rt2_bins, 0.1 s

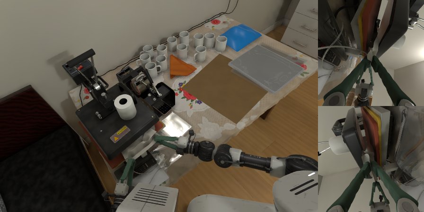R 501 380 906, 17 98 -11, -8 -10 -99, 1. L 368 483 905, 100 4 -8, 8 10 99, 1. Camera 95 205 1779, 57 19 -80, 17 -98 -11

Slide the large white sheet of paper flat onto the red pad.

0 123 121 129 128 128 128 254 123 122 129 128 128 128 255
